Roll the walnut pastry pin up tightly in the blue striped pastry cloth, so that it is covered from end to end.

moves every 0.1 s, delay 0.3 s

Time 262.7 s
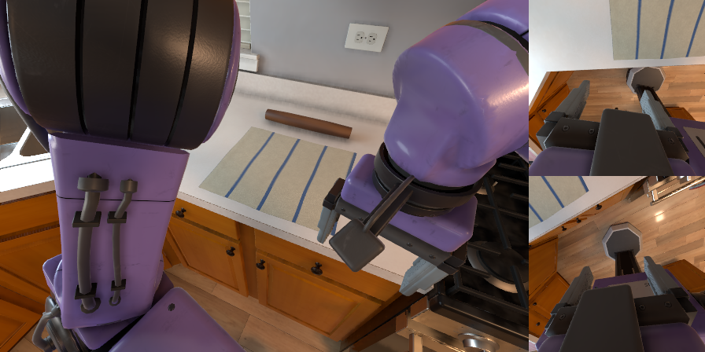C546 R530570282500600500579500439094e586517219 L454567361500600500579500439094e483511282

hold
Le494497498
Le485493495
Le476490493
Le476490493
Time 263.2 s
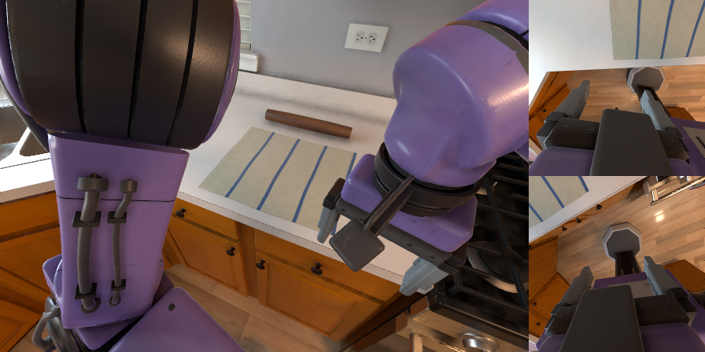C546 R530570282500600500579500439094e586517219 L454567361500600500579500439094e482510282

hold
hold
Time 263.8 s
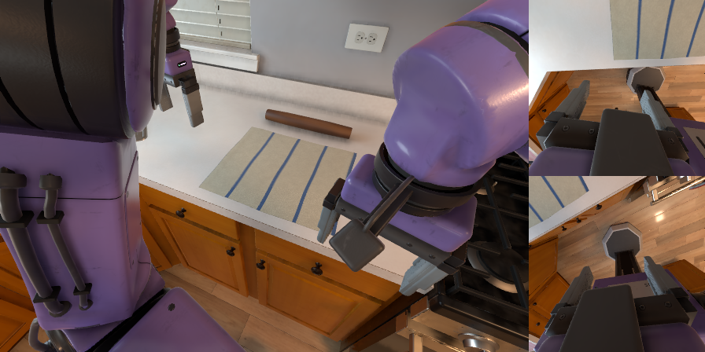C546 R530570282500600500579500439094e586517219 L454567361500600500579500439094e475507280

B500500521
L499500500 B500500530
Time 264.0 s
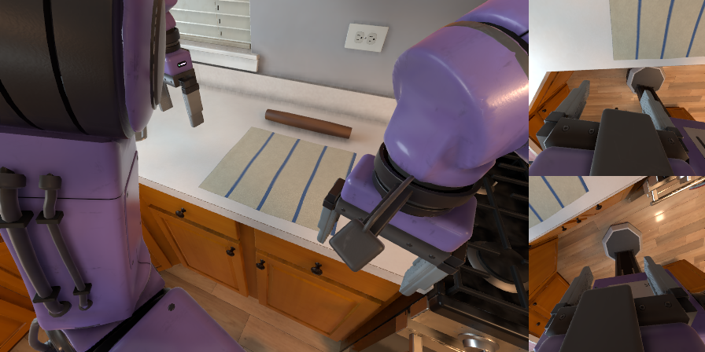C546 R530570282500600500579500439094e586517219 L454567361500600500579500439094e475507280

L498500500 B500500540
R499500500 B500500548
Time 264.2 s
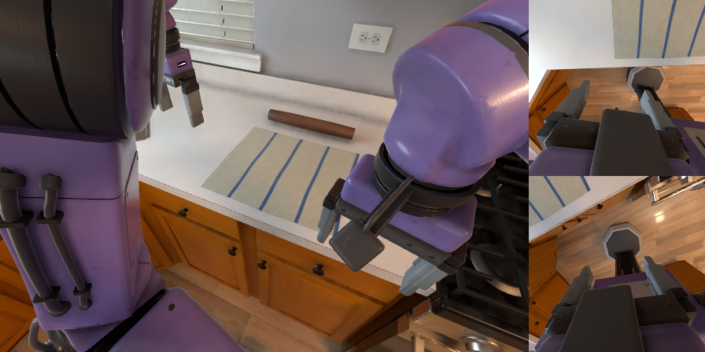C546 R530570282500600500579500439094e586517220 L454567361500600500579500439094e475507280

B500500555
B500500562
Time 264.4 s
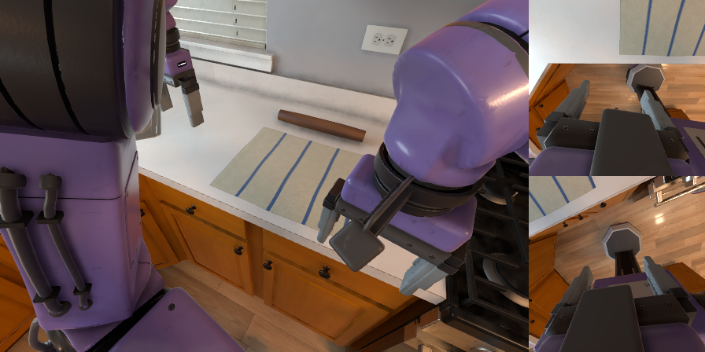C546 R530570282500600500579500439094e586517219 L454567361500600500579500439094e475507280

R499500500 L499500499 B500500568
B500500573
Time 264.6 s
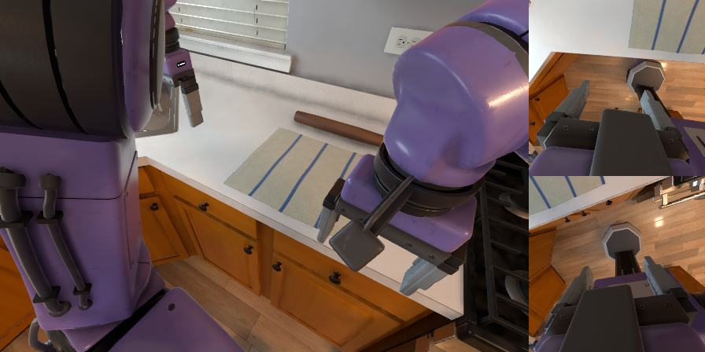C546 R530570282500600500579500439094e586517219 L454567361500600500579500439094e475507280

B500500577
B500500581
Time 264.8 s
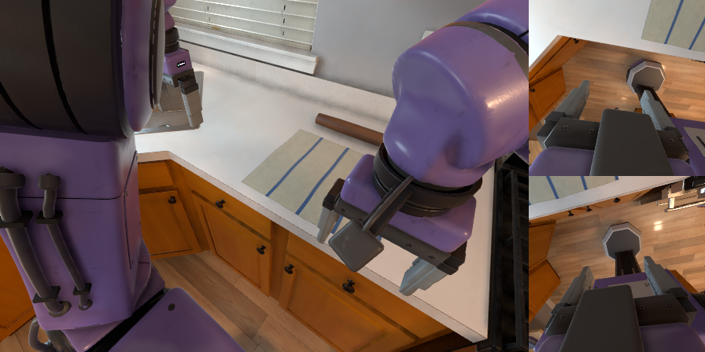C546 R530570282500600500579500439094e586517217 L454567361500600500579500439094e476507280

B500500583
L499500500 B500500584
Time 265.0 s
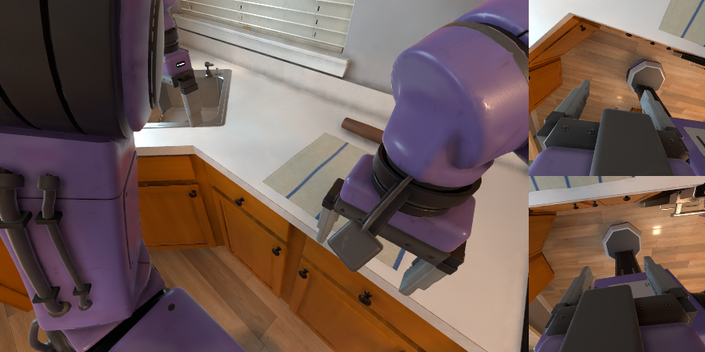C546 R530570282500600500579500439094e586517217 L454567361500600500579500439094e476507280

B500500583
B500500582
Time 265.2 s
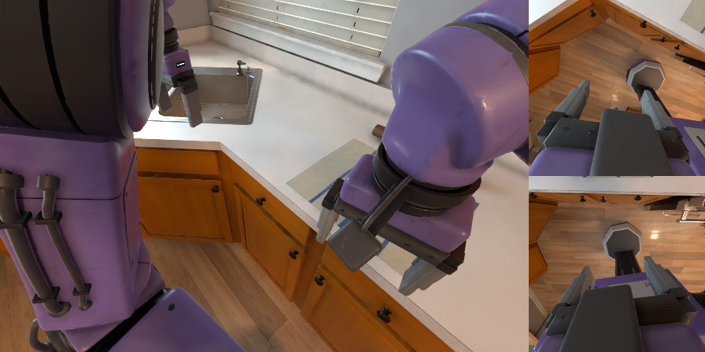C546 R530570282500600500579500439094e586517219 L454567361500600500579500439094e475507280

B500500579
B500500576
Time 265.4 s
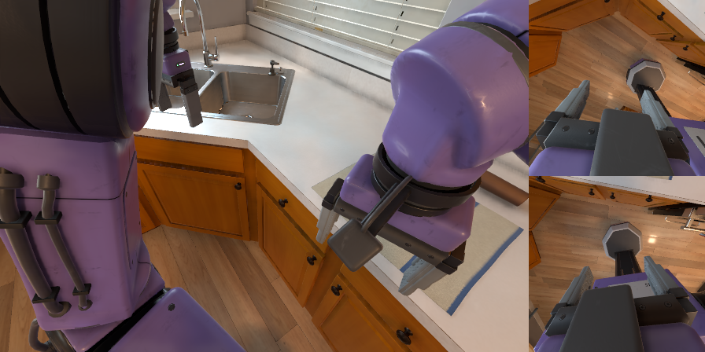C546 R530570282500600500579500439094e586517219 L454567361500600500579500439094e475507280

B500500571
L501499499 B500500566
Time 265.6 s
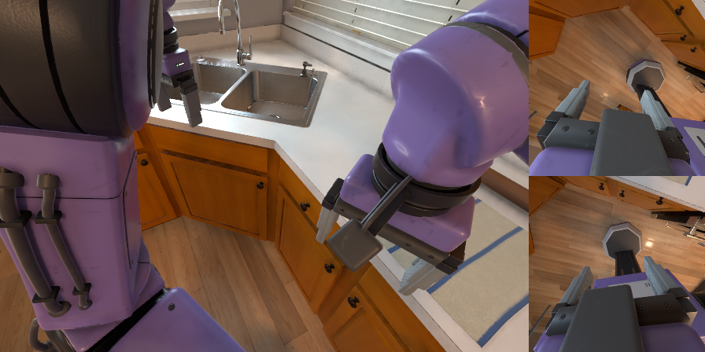C546 R530570282500600500579500439094e586517217 L454567361500600500579500439094e476507280

B500500559
B500500552
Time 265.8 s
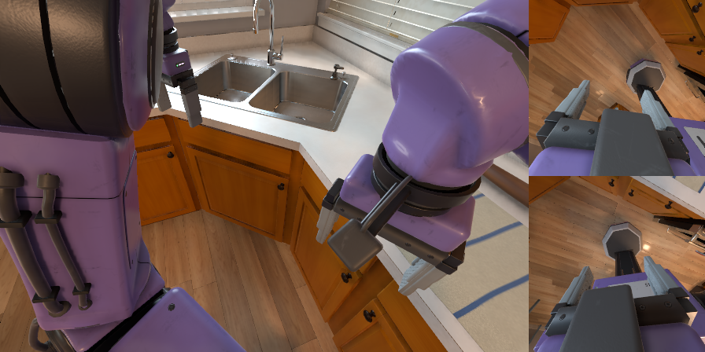C546 R530570282500600500579500439094e586517217 L454567361500600500579500439094e476507280

L501500500 B500500543
B500500535
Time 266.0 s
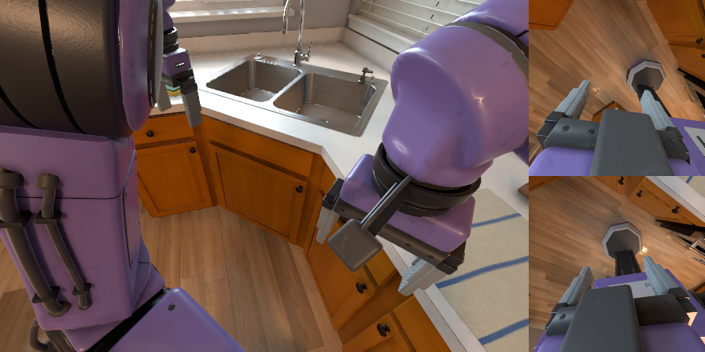C546 R530570282500600500579500439094e586517219 L454567361500600500579500439094e475507280

B500500526
B500500517
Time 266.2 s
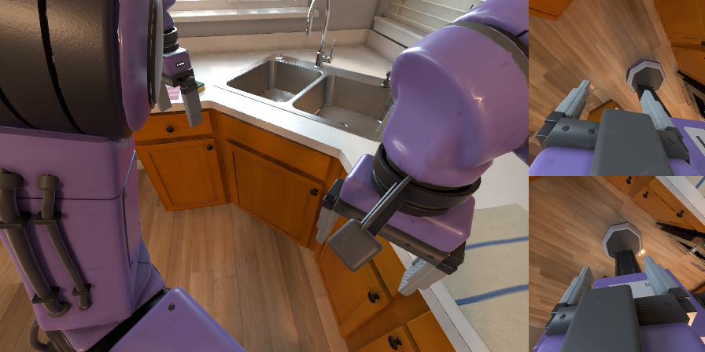C546 R530570282500600500579500439094e586517220 L454567361500600500579500439094e475507280

R501500499 L502499500
B502500496
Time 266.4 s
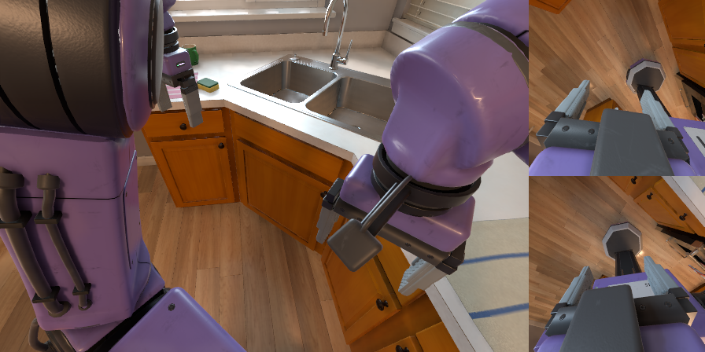C546 R530570282500600500579500439094e586517220 L454567361500600500579500439094e475507280

B505500485
L502500500 B508500474
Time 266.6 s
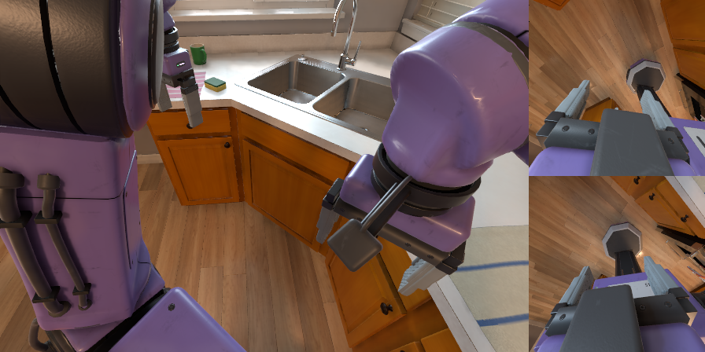C546 R530570282500600500579500439094e586517220 L454567361500600500579500439094e475507280

R502500501 L503501501 B512500463
B516499452
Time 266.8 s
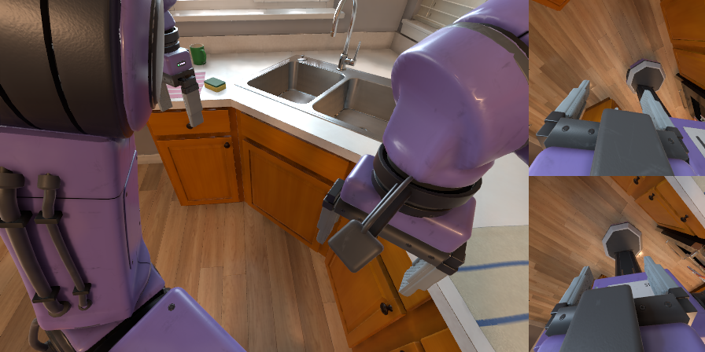C546 R530570282500600500579500439094e587517220 L454567361500600500579500439094e475507280

R502500500 B519499443
B521499436
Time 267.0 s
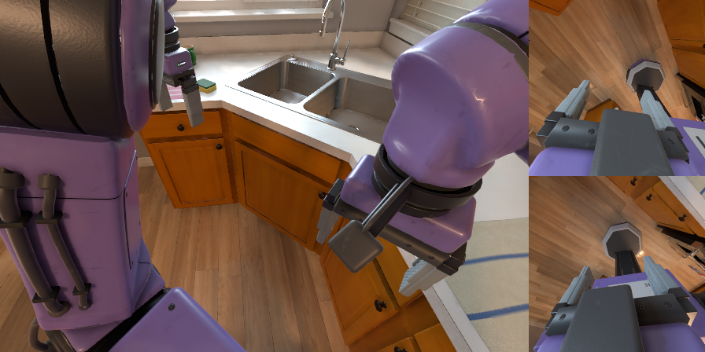C546 R530570282500600500579500439094e587517220 L454567361500600500579500439094e475507280

L502499500 B523498430
B525498424
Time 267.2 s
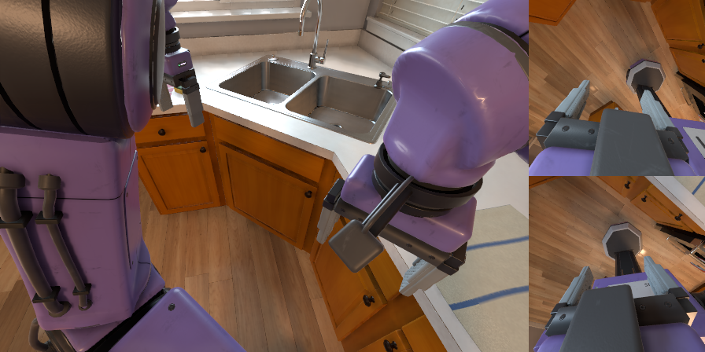C546 R530570282500600500579500439094e587517219 L455567361500600500579500439094e475507280

B526498422
R502500500 B527498421
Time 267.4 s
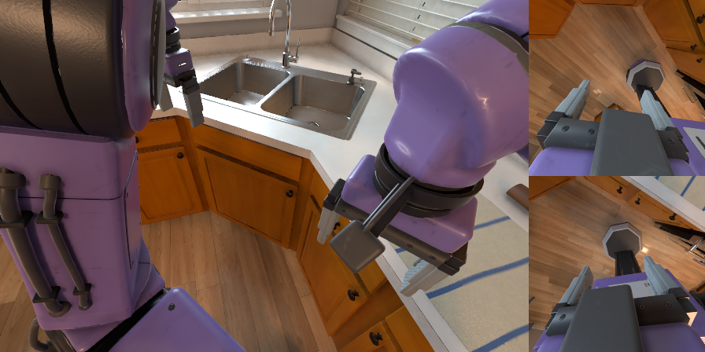C546 R530570282500600500579500439094e587517219 L454567361500600500579500439094e475507280

L501500500 B527498419
B527498421
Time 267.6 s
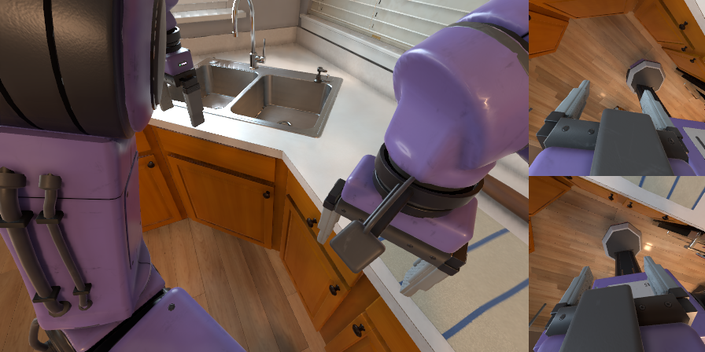C546 R530570282500600500579500439094e587517219 L455567361500600500579500439094e475507280

B526498424
B524498429
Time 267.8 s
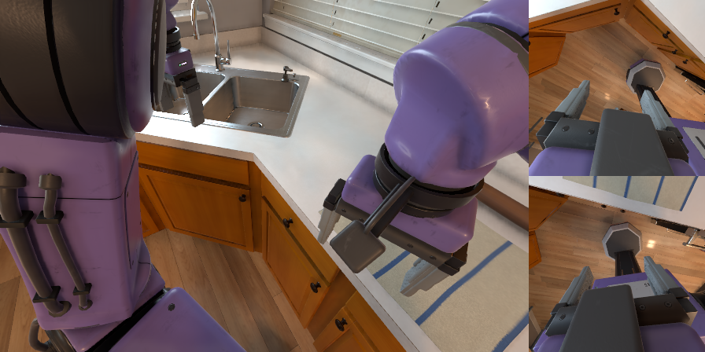C546 R530570282500600500579500439094e587517219 L455567361500600500579500439094e475507280

B521498435
B519499443
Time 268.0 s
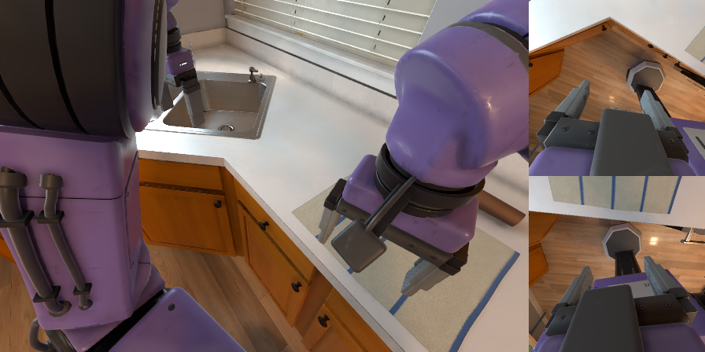C546 R530570282500600500579500439094e586517219 L455567361500600500579500439094e475507280

L498499498 B516499452
B513499460
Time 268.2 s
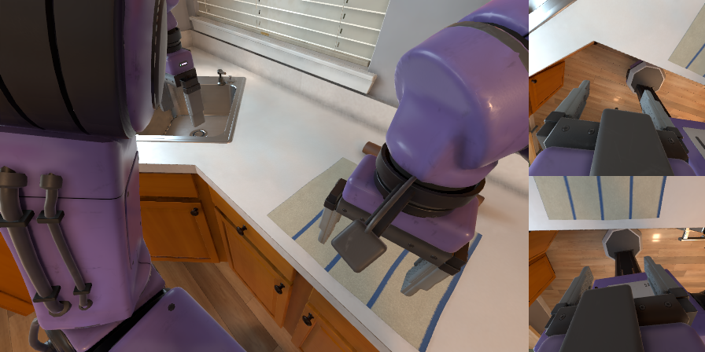C546 R530570282500600500579500439094e586517219 L455567361500600500579500439094e475507280

B510499470
R498499499 B506499482
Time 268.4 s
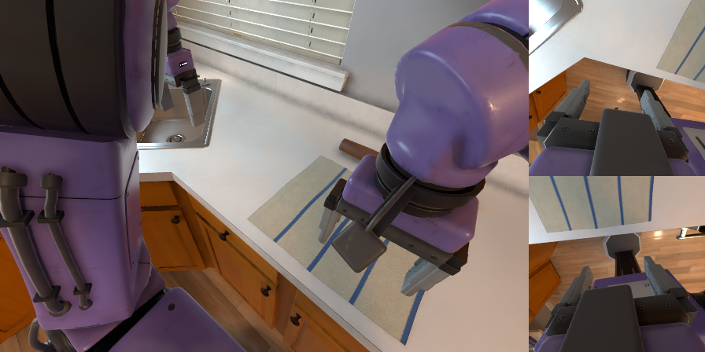C546 R530570282500600500579500439094e586517219 L455567361500600500579500439094e475507280

L497500499
hold
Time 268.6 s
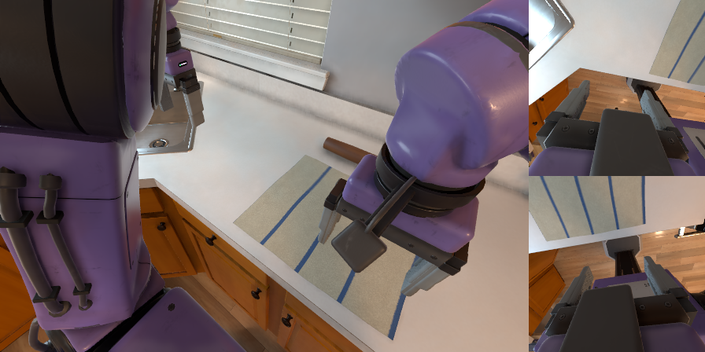C546 R530570282500600500579500439094e586517219 L454567361500600500579500439094e474507279

hold
R499500500
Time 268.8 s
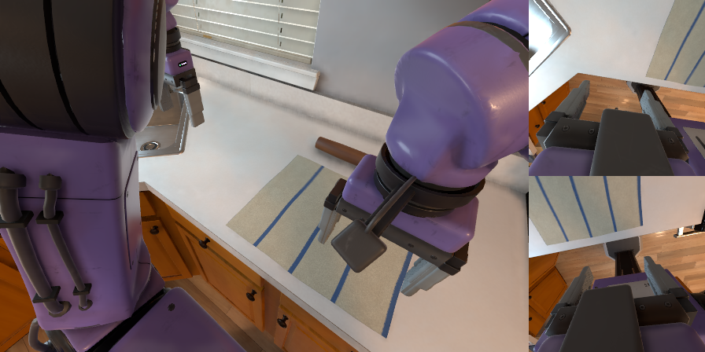C546 R530570282500600500579500439094e586517219 L454567361500600500579500439094e475507280

hold
hold
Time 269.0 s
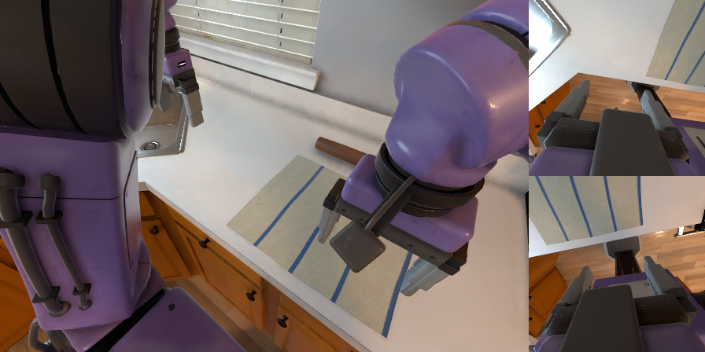C546 R530570282500600500579500439094e587517219 L454567361500600500579500439094e475507280

hold
hold
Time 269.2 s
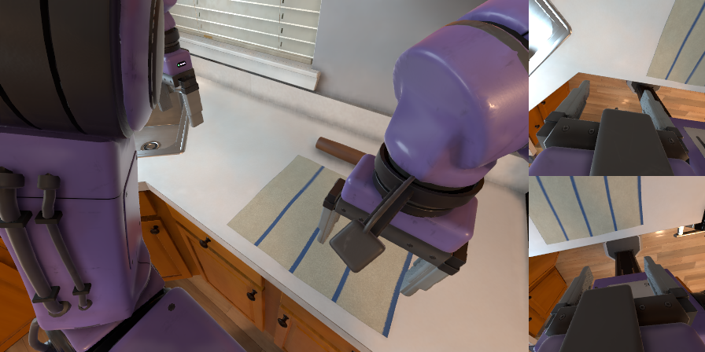C546 R530570282500600500579500439094e586517219 L454567361500600500579500439094e475507280

R501502499500503500500 L505504501501502500500 B500500500
R504504499500506500494 L514510502501506500497
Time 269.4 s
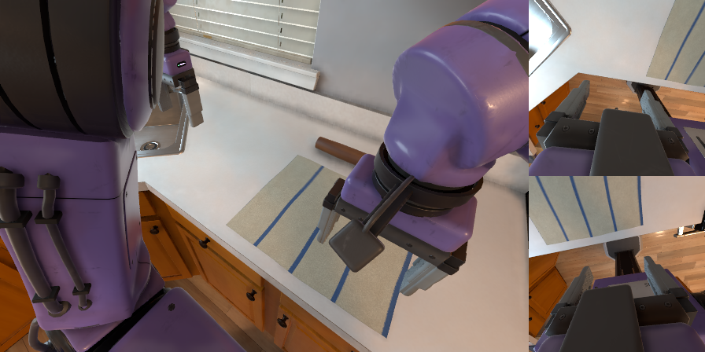C546 R530570282500600500579500439094e586517219 L454567361500600500579500439094e475507280

R509509498500511500500 L528519505503511501500
R513512497500516500489 L539527507504516501497
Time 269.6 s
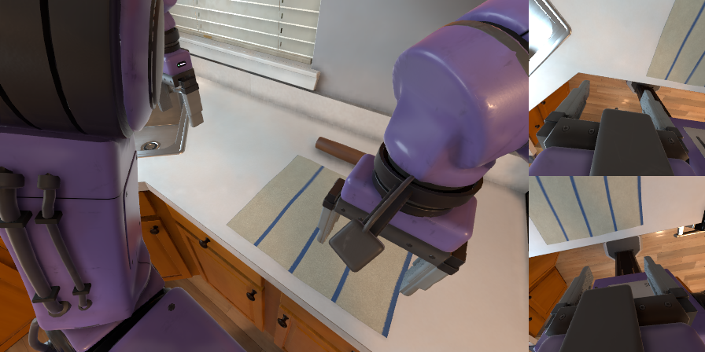C546 R530570282500600500579500439094e587517219 L454568361500600500579500439094e475507280

R516515496500520500500 L547532508505519501500
R516516495500521500486 L551535508505521500500
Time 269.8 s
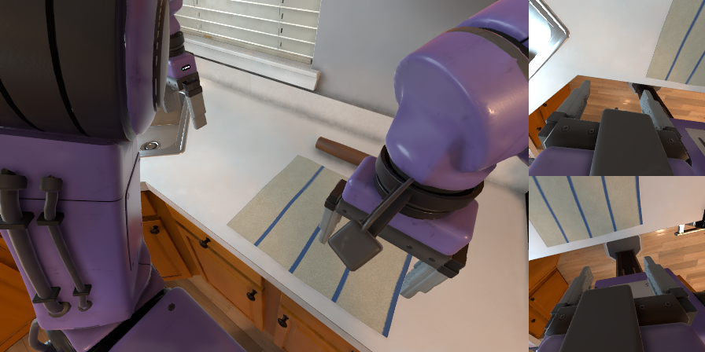C546 R531571282500600500575500434094e587517219 L458570362500600501576501435091e477508280

R516517495500522500500 L552536508506521500500e520508500
R516517495500522500495 L552537509506522500495e514506503
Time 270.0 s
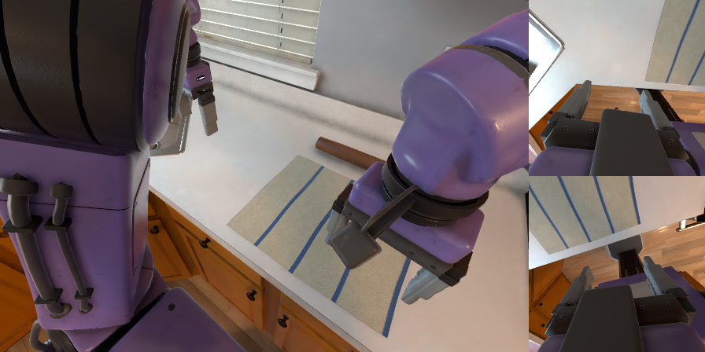C546 R535575281500600500565500424078e589518218 L468577364499600505565504425089e479509279

R516517496500522500500 L553534509506522501500e504503506
R516517496500522500495 L556531509506522501500e499502510
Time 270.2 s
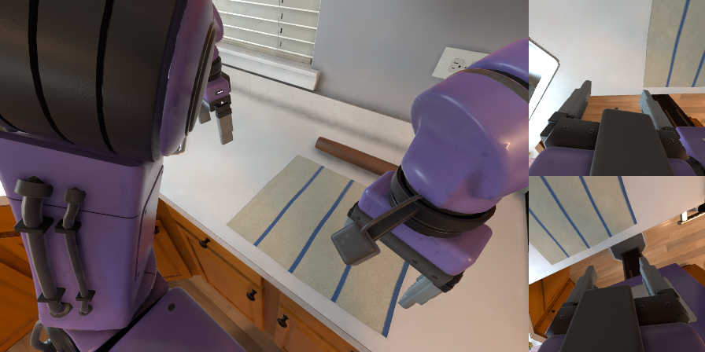C546 R537578280500600500554500416073e591519216 L477584365500600508555507417084e482510279

R516517496500522500500 L558526510506522500500e497501513
R516517495500522500495 L559523510506522500495e502503515
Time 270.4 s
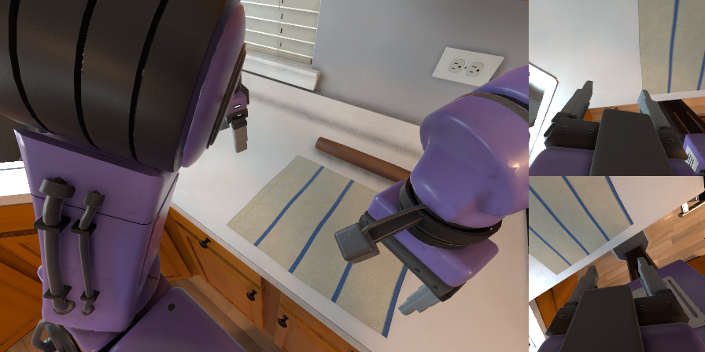C546 R539580279500600500545500411073e593519215 L484589367500599511546509412084e484511280

R516516495500522500500 L561518510506522500500e501504518
R516516495500522500495 L563515510506521500500e506508518
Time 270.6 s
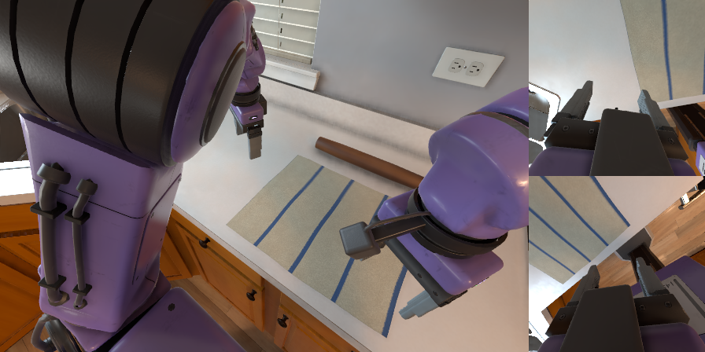C546 R542583279500600500533500405068e594520213 L494594368501599514534513407084e484511282

R516517495500522500500 L564512510506521500500e507509521
R516517496500522500495 L565511511506521500495e509512522
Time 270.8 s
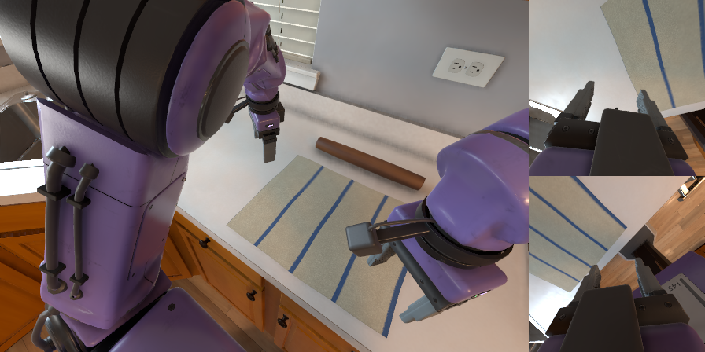C546 R545586278500600500519500402063e596521211 L505597370503599517521516404079e484512285

R517517496500522500500 L565510511506522500500e513514522
R516517496500522499495 L565510511506522500500e518519521
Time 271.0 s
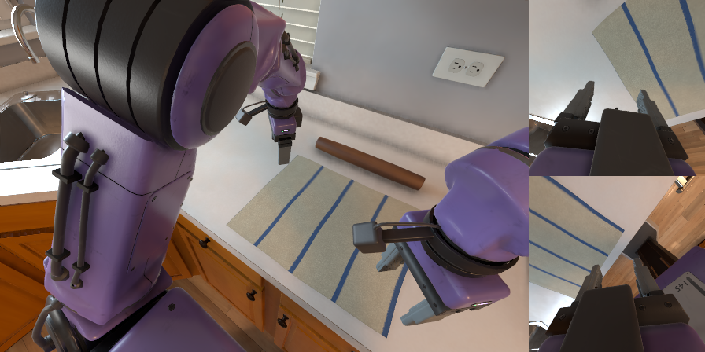C546 R548589277500600500506500400058e597521210 L516600372504598519509519402079e486513288

R516516495500522499500 L565510511506522500500e518521522
R516517495500522500496 L565510510506522500495e517524525
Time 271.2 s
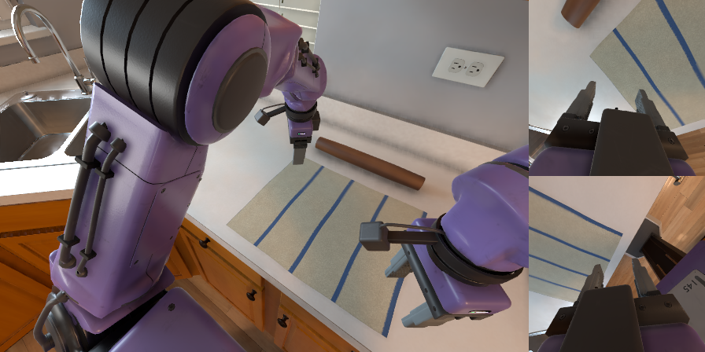C546 R551592276500600500493500400053e598522209 L527602374507597522496522403074e488516293

R516516495500522500500 L565510511506522500500e518527525
R516517496500522500495 L564510511506522500500e522531523
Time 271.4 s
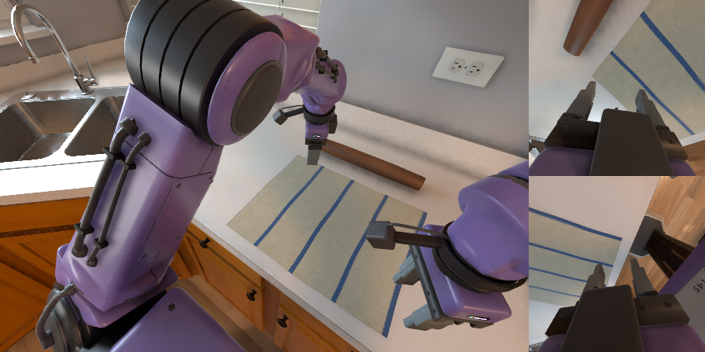C546 R554595275500600500479500402048e599523207 L538604375509597524483525405074e491519296

R516516496500522500500 L563510511505521499500
R515515496500520500500 L559510509505520499497
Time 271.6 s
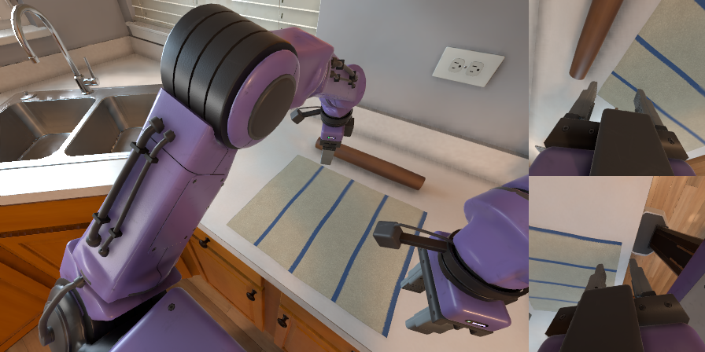C546 R557599274500600500463500407039e601524206 L552606378513596526467529410069e494524301

R512512496500516500500 L547508507504516499500
R508509497500511499500 L533505505504511500500
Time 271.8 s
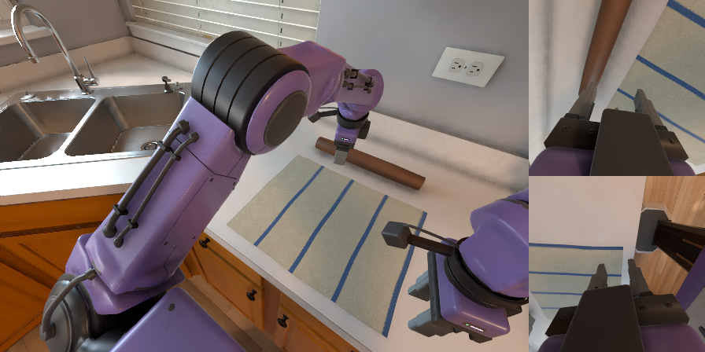C546 R559601274500600500454500411040e602525205 L561607379515595527459530414069e498530305

R504504499500506499500 L518502504
hold
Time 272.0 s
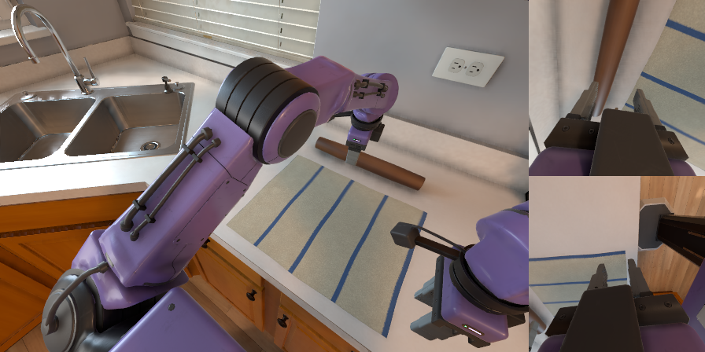C546 R562604273500600500443500418040e603525203 L571610380519595527448533421066e502537308

hold
hold
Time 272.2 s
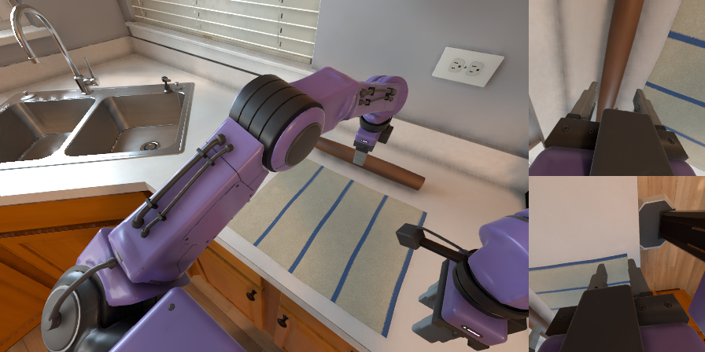C546 R563605273500600500440500420040e603526203 L574610381519594528446534423066e504540309

L505505504500502499500
L509512507500503500500
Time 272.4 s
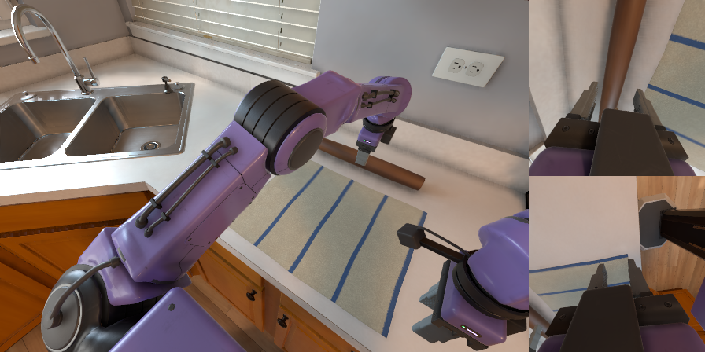C546 R563605273500600500440500420040e603526203 L575610381519594528446534423066e504541309

L510521509500503500500
L509527509
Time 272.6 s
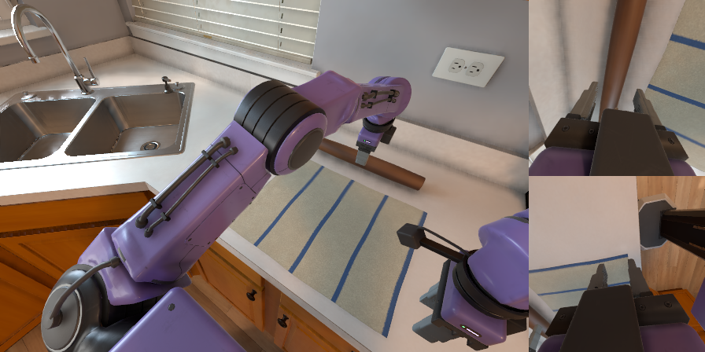C546 R563605273501600500440500420040e603526203 L575610381520594528445534423066e504541310

L506526508
L505522507
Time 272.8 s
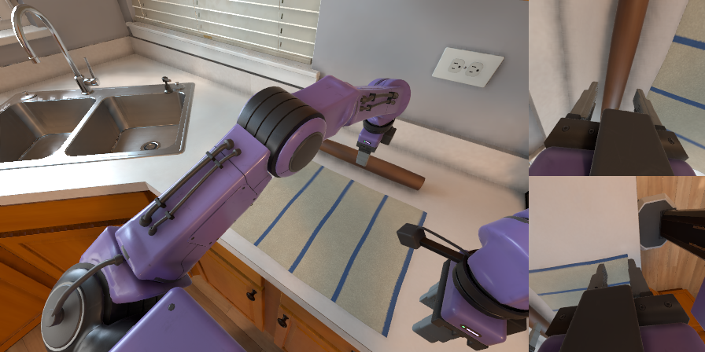C546 R563605273501600500440500420040e603526203 L577615383520594527444534425066e505546312

L503515505
L503511503
